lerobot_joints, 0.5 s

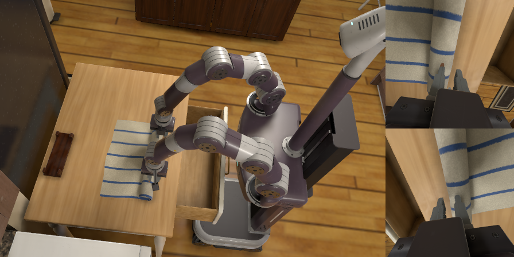R joints -18 35 23 90 1 31 -72, 458 -61 938, 1 1 -100, 100 -2 1, 22. L joints -8 33 24 93 1 29 -84, 462 134 937, 1 -1 -100, -100 2 -1, 22. Torso joints 767. Base. Camera 393 644 2235, -4 -50 -86, -99 -9 10
{"right_j1.pos": -17.7, "right_j2.pos": 35.1, "right_j3.pos": 23.0, "right_j4.pos": 90.5, "right_j5.pos": 0.6, "right_j6.pos": 30.8, "right_j7.pos": -71.5, "right_grip.pos": 23, "left_j1.pos": -7.6, "left_j2.pos": 33.2, "left_j3.pos": 24.1, "left_j4.pos": 93.2, "left_j5.pos": 0.6, "left_j6.pos": 28.9, "left_j7.pos": -83.9, "left_grip.pos": 23, "t1.pos": 767.0, "forward.pos": 0.0, "left.pos": 0.0, "turn_left.pos": 0.0}

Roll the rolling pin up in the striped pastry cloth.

{"right_j1.pos": -15.3, "right_j2.pos": 45.5, "right_j3.pos": 17.3, "right_j4.pos": 76.8, "right_j5.pos": 0.6, "right_j6.pos": 39.9, "right_j7.pos": -73.9, "right_grip.pos": 23, "left_j1.pos": -6.8, "left_j2.pos": 43.7, "left_j3.pos": 18.4, "left_j4.pos": 79.3, "left_j5.pos": 0.5, "left_j6.pos": 38.2, "left_j7.pos": -84.7, "left_grip.pos": 24, "t1.pos": 766.4, "forward.pos": 0.1, "left.pos": 0.2, "turn_left.pos": 0.0}
